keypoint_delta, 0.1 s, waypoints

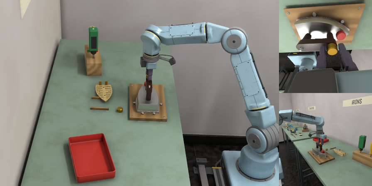R 107 1027 1640, 1 100 1, -19 0 98, 31. Base. Camera 1165, 3 56 83, 100 -6 0

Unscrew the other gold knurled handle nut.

R493500501478500500524500498
